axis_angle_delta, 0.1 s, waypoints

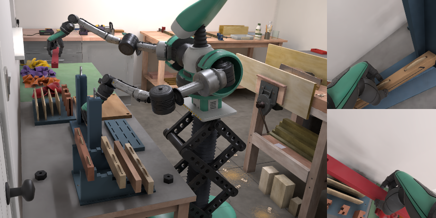R 664 -533 305, 0 1 -100, 99 -12 0, 15, tips 15 25 124, 16 66 125, 7 45 63, -10 43 56, -22 42 51. L 554 -50 87, -7 -1 -100, -99 -7 7, 8, tips 15 -28 124, 16 -56 125, 6 -45 63, -10 -43 56, -22 -42 51. Base. Camera 794 1398 737, -36 -86 -36, -93 36 6

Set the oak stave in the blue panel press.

right position: 0.0 0.0 0.1; rotation: -0.34 0.26 -0.90 0.7; gripper: 0.1; thumb: 0.6 4.0 -1.8; index: 0.7 -3.8 -2.0; middle: 0.0 -0.1 0.1; ring: 0.0 0.0 0.0; little: 0.1 -0.1 0.1
left position: 0.8 0.1 0.0; rotation: -0.05 -0.08 -1.00 1.3; gripper: 0.0; thumb: 0.5 -3.9 -1.8; index: 0.8 3.5 -2.3; middle: 0.0 0.0 0.1; ring: 0.0 0.0 0.0; little: 0.0 0.0 0.0
base: 0.0 0.0 0.0
